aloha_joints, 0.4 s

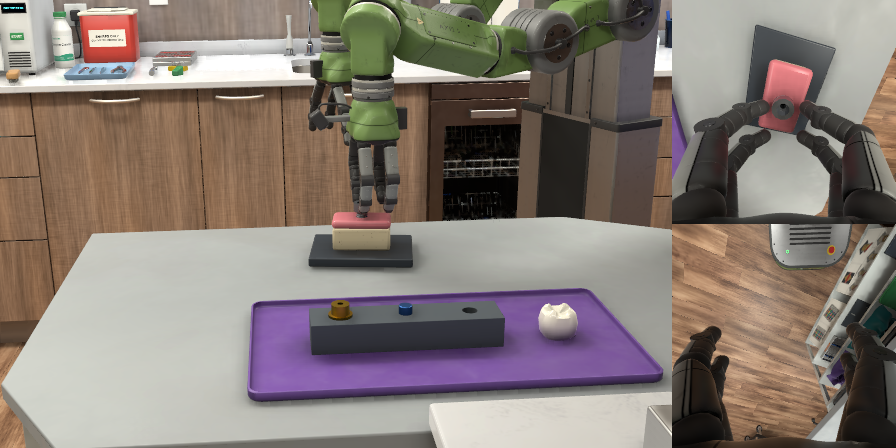R joints -9 -55 88 79 120 147 40, 357 -153 108, 0 0 -100, 0 100 0, 126, tips 18 -74 147, 18 74 147, -18 74 147, -18 -74 147. L joints 3 -21 85 40 48 -132 117, 493 220 87, 0 0 -100, -31 -95 0, 30, tips 19 23 147, 18 -23 147, -18 -22 147, -18 23 146. Torso joints 788. Base. Camera 1099 1287 449, -43 -85 -31, -89 46 -1
[0.053, -0.361, 1.484, 0.705, 0.843, -2.304, 2.042, 0.24, 0.019, 0.023, 0.147, 0.018, -0.023, 0.147, -0.018, -0.022, 0.147, -0.018, 0.023, 0.146, -0.162, -0.965, 1.542, 1.383, 2.100, 2.572, 0.692, 1.00, 0.018, -0.074, 0.147, 0.018, 0.074, 0.147, -0.018, 0.074, 0.147, -0.018, -0.074, 0.147, 0.788, 0.000, 0.000, 0.000]

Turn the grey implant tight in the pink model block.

[0.029, -0.368, 1.490, 0.705, 0.843, -2.306, 2.647, 0.24, 0.019, 0.023, 0.146, 0.018, -0.023, 0.146, -0.018, -0.022, 0.147, -0.018, 0.022, 0.146, -0.162, -0.966, 1.541, 1.386, 2.101, 2.572, 0.692, 1.00, 0.018, -0.074, 0.147, 0.018, 0.074, 0.147, -0.018, 0.074, 0.147, -0.018, -0.074, 0.147, 0.787, 0.000, 0.000, 0.000]
